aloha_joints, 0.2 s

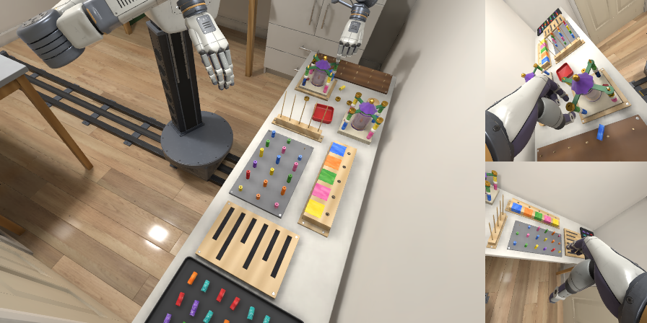R joints 90 46 -69 123 -115 97 -110, 504 -149 1089, 0 0 -100, 100 0 0, 96, tips 15 -12 123, 21 106 124, 4 106 125, -13 107 122, -28 104 102. L joints 90 78 -100 88 123 -59 -62, 513 424 923, 0 0 -100, -50 86 0, 14, tips 15 -26 124, 15 -68 125, 6 -43 74, -10 -40 66, -22 -39 59. Torso joints 678. Base. Camera 1014 -471 1517, -44 38 -81, 61 79 4
[1.563, 1.362, -1.741, 1.527, 2.147, -1.028, -1.087, 0.15, 0.015, -0.026, 0.124, 0.015, -0.068, 0.125, 0.006, -0.043, 0.074, -0.010, -0.040, 0.066, -0.022, -0.039, 0.059, 1.571, 0.808, -1.211, 2.145, -2.006, 1.691, -1.912, 1.00, 0.015, -0.012, 0.123, 0.021, 0.106, 0.124, 0.004, 0.106, 0.125, -0.013, 0.107, 0.122, -0.028, 0.104, 0.102, 0.678, 0.000, 0.000, 0.000]

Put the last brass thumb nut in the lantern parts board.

[1.554, 1.213, -1.736, 1.304, 2.268, -1.350, -1.568, 0.15, 0.015, -0.026, 0.124, 0.015, -0.068, 0.126, 0.006, -0.043, 0.074, -0.010, -0.040, 0.065, -0.021, -0.039, 0.059, 1.569, 0.809, -1.211, 2.144, -2.006, 1.689, -1.913, 1.00, 0.015, -0.012, 0.123, 0.021, 0.106, 0.124, 0.004, 0.106, 0.125, -0.013, 0.107, 0.122, -0.028, 0.104, 0.102, 0.678, 0.000, 0.000, 0.000]
